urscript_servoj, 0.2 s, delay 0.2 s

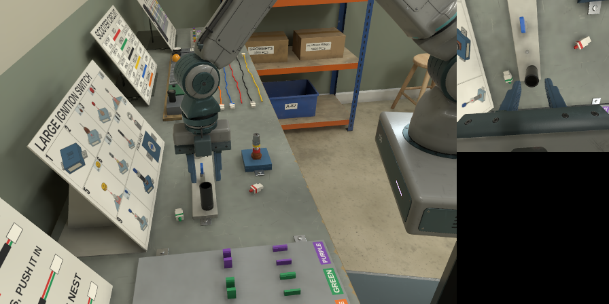R joints 0 41 21 100 -21 42 -73, 567 140 98, 0 0 -100, -97 -25 0, 41. Torso joints 564. Base. Camera 404 759 567, 15 -83 -54, -99 -15 -4
servoj([-0.0007, 0.7196, 0.3655, 1.7503, -0.3580, 0.7392, -1.2678])
rq_move(161)
set_torso([0.564])
set_base([0.000, 0.000, 0.0000])

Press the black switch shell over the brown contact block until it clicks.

servoj([-0.0061, 0.7265, 0.3634, 1.7471, -0.3607, 0.7309, -1.2629])
set_base([0.000, 0.000, -0.0001])
